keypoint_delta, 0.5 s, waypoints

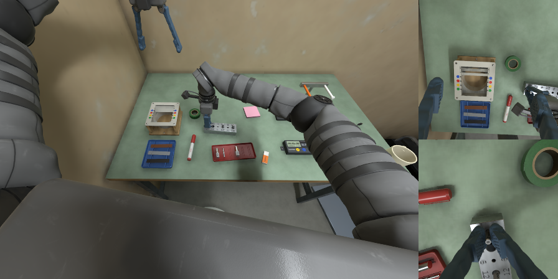R -8 545 442, 0 100 0, 10 0 100, 6. L -178 257 569, 0 100 0, 99 0 -12, 124. Camera 593, 0 84 54, 100 0 0

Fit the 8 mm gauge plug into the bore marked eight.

R503447500501501506500501494
